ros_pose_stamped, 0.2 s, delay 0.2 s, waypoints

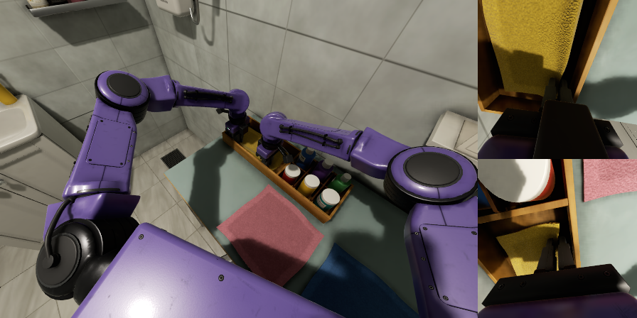R 521 68 830, 3 -2 -100, -91 42 -4, 11. L 591 222 831, 3 -1 -100, -91 41 -4, 10. Base. Head 22 54. Camera 118 28 1390, 54 22 -81, 38 -93 0
right_pose: {position: {x: 0.5206, y: 0.0675, z: 0.8304}, orientation: {x: -0.539, y: 0.842, z: -0.016, w: 0.010}}
right_gripper: {position: 0.0108}
left_pose: {position: {x: 0.5906, y: 0.2218, z: 0.8313}, orientation: {x: -0.542, y: 0.840, z: -0.015, w: 0.010}}
left_gripper: {position: 0.0103}
base: {forward: 0.0000, left: 0.0000, turn_left: 0.000}
head: {pan: 0.386, tilt: 0.942}

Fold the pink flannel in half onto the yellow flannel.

right_pose: {position: {x: 0.5215, y: 0.0669, z: 0.8322}, orientation: {x: -0.539, y: 0.842, z: -0.014, w: 0.008}}
right_gripper: {position: 0.0198}
left_pose: {position: {x: 0.5913, y: 0.2219, z: 0.8322}, orientation: {x: -0.542, y: 0.840, z: -0.012, w: 0.007}}
left_gripper: {position: 0.0200}
base: {forward: 0.0001, left: 0.0000, turn_left: 0.000}
